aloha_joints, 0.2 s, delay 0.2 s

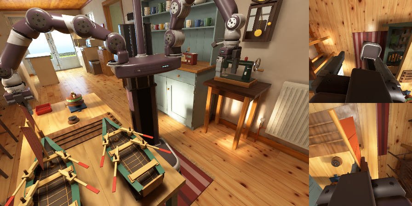R joints 90 58 10 72 -1 41 -103, 56 -688 181, -1 0 -100, 24 -97 0, 7. L joints 16 15 23 105 0 37 -16, 403 287 310, 0 0 -100, 0 -100 0, 94. Torso joints 824. Base. Camera 899 -326 519, -82 34 -46, 41 91 -6
[0.282, 0.266, 0.406, 1.828, 0.001, 0.643, -0.282, 1.00, 1.575, 1.006, 0.167, 1.256, -0.017, 0.708, -1.801, 0.08, 0.824, 0.000, 0.000, 0.000]

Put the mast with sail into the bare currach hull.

[0.283, 0.267, 0.406, 1.827, 0.001, 0.643, -0.284, 1.00, 1.576, 0.938, 0.156, 1.289, -0.014, 0.754, -1.804, 0.05, 0.824, 0.000, 0.000, 0.000]
